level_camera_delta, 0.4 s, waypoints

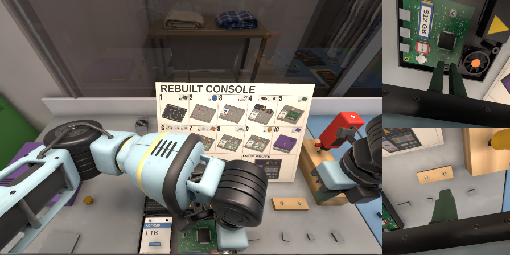R 309 409 156, 0 100 0, 100 0 2, 0. L 69 456 100, -1 100 0, -1 0 100, 11. Base. Head 0 47. Camera 521, 0 74 68, 100 0 0

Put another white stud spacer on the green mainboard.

R499500500500500500502 L510511493500500499490
